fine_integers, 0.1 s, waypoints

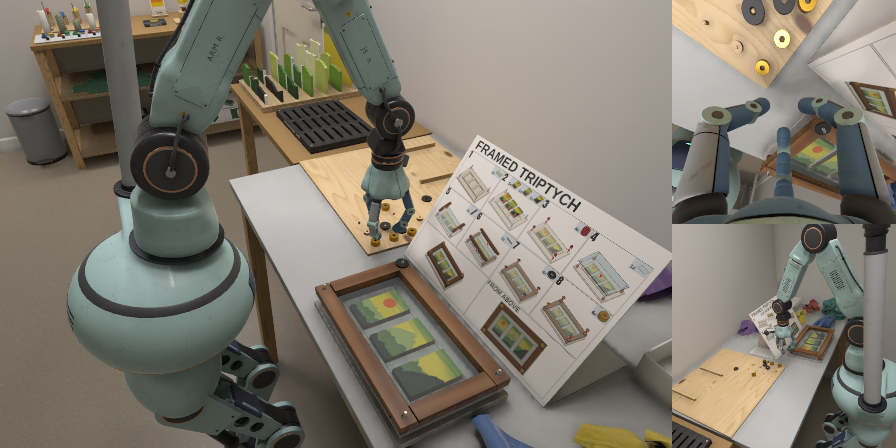R 350 -66 895, 0 -1 -100, 11 -99 1, 38, tips 0 -27 147, 23 13 147, -24 13 146. Base. Camera -69 -740 1478, 34 73 -59, 91 -42 -1
35043,-6579,89484,31267,1760,13,3817,0,-2706,14692,2345,1349,14672,-2368,1325,14630,0,0,0

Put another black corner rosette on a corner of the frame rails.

39760,1151,87484,30935,5626,17,3780,0,-2622,14687,2268,1369,14667,-2343,1337,14626,57,5,0
